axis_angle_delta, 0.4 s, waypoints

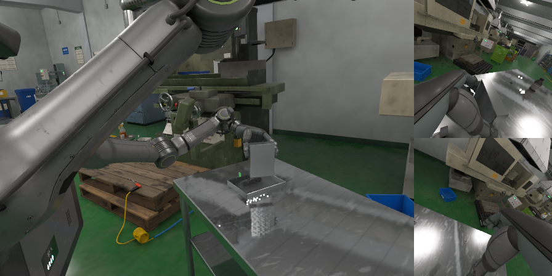R 710 -9 1427, 0 0 -100, 100 0 0, 114, tips 18 -13 147, 25 124 148, 5 125 149, -15 125 145, -33 123 122. L 767 416 947, -14 -80 -58, -98 17 0, 95, tips 18 -1 149, 25 -113 150, 5 -114 149, -15 -111 145, -33 -112 128. Camera 338 -490 1310, 22 93 -28, 97 -25 -7

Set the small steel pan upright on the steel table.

right position: 0.0 0.0 0.0; rotation: 0.76 -0.65 0.06 0.1
left position: 1.3 -7.9 -0.5; rotation: 0.86 -0.26 -0.45 27.7; gripper: 7.9; thumb: 0.2 -3.3 -0.1; index: 0.0 2.0 0.1; middle: 0.0 1.0 0.0; ring: 0.0 0.0 0.0; little: 0.0 0.0 0.0
